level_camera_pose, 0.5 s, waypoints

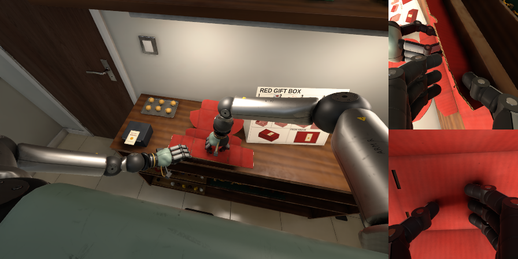R 115 686 358, 0 100 3, -98 -1 19, 37, tips 0 -28 145, 23 23 146, 0 27 147, -23 28 147. L -44 652 303, 83 44 34, -41 90 -16, 26, tips 0 21 144, 23 -23 147, 0 -23 147, -23 -23 147. Base. Head 11 55. Camera 707, 0 82 57, 100 0 0
R529672339500600503402499519037t500500500i500500500m500500500r500500500 L489663326583544534459590484026t500500500i500500500m500500500r500500500 B500500500 E500500

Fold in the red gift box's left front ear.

R530675339501600504402500519051t500492502i500516503m500506501r500499499 L490662336586548517452588491030t500503500 E499499
